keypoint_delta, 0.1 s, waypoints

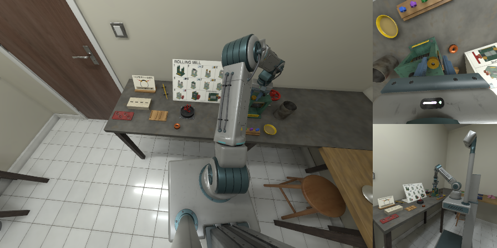R 430 587 568, 0 100 0, -94 0 34, 39. Base. Camera 1565, 0 85 53, 100 0 0

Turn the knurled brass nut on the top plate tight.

R502501501507501517491500483
